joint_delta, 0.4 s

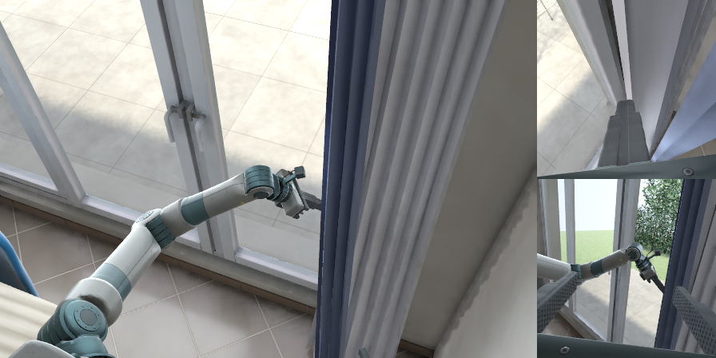R joints 47 20 -7 122 -80 78 -10, 515 -37 1437, 5 99 -9, 100 -5 -5, 128. L joints 42 48 -17 99 -132 81 15, 753 457 1179, 68 -5 -73, -8 -100 0, 0. Torso joints 887. Camera 304 -334 2472, 21 57 -79, 92 -39 -3

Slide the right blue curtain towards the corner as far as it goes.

R502497496500497499501500 L451505504634485542591500
